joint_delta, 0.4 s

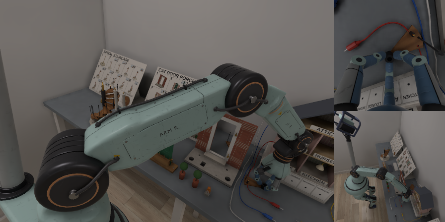R joints 35 56 66 6 52 -70, 504 -365 822, 0 1 -100, 85 52 1, 18, tips 0 -17 147, 15 9 147, -14 8 148. Torso joints 270. Base. Camera -145 -269 1418, 72 45 -52, 58 -81 10

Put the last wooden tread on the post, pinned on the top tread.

R500495502500503500483t500510495i486493492m513492492 B500500500
